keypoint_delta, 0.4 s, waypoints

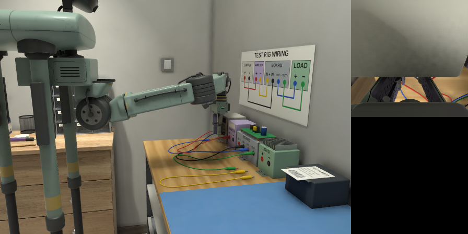R 208 316 1249, -1 100 0, 20 0 -98, 11. Base. Camera 1194, 0 19 98, 100 0 0

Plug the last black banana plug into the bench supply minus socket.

R509500502507500490502500511 B500500500
